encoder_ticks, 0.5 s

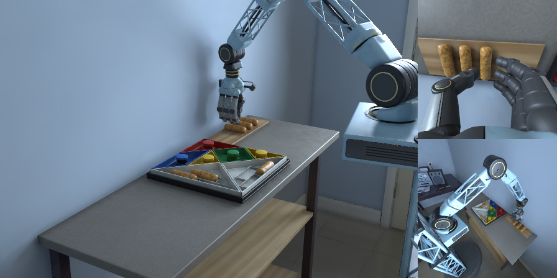R joints 25 47 -2 93 -6 39 -102, 697 -351 85, -3 -9 -100, 18 98 -10, 32, tips 0 -29 176, 30 26 178, 0 26 178, -30 27 178. Torso joints 595. Camera -6 1749 805, 34 -87 -35, -93 -36 0
2337,2579,2026,3111,1975,2492,892,32,0,-29,176,30,26,178,0,26,178,-30,27,178,595

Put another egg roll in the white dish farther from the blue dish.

2337,2584,2020,3104,1969,2489,894,32,0,-29,176,30,26,178,0,26,178,-30,26,178,595
